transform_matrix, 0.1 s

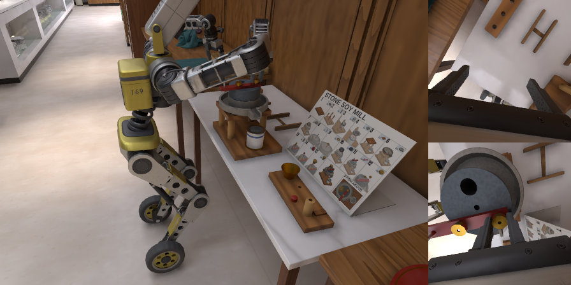R 427 -108 284, 0 0 -100, 100 -4 0, 26. L 385 301 252, 24 9 -97, 34 -94 0, 110. Base. Camera -108 -1144 697, 27 80 -54, 95 -31 1
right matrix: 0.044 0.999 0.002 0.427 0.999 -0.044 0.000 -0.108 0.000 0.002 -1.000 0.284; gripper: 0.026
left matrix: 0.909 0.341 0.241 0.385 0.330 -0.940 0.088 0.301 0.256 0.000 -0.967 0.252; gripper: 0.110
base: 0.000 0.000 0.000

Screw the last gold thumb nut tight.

right matrix: 0.509 0.861 0.001 0.428 0.861 -0.509 -0.001 -0.107 0.000 0.002 -1.000 0.284; gripper: 0.000
left matrix: 0.909 0.341 0.241 0.385 0.330 -0.940 0.087 0.302 0.256 0.000 -0.967 0.252
